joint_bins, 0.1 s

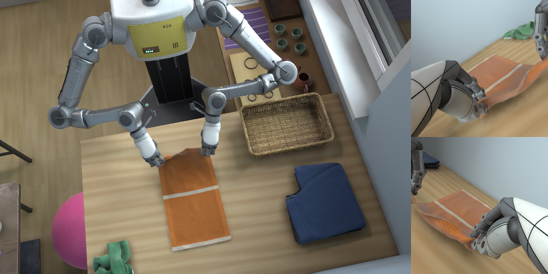R joints 33 44 -53 135 14 -80 70, 553 -95 118, 16 19 -97, 96 18 19, 0, tips 18 44 134, 26 60 136, 7 59 135, -11 53 131. L joints 39 48 -60 135 14 -77 78, 551 93 118, 15 -20 -97, -97 18 -19, 0, tips 17 -43 134, 25 -59 135, 6 -59 135, -11 -54 131. Torso joints 713. Base. Camera 1074 49 1534, -38 4 -92, 19 98 -4

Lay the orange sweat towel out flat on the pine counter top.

125 127 124 130 125 125 128 0 128 128 128 128 128 128 128 128 128 128 128 128 125 127 125 130 125 126 128 0 128 128 128 128 128 128 128 128 128 128 128 128 128 128 128 128
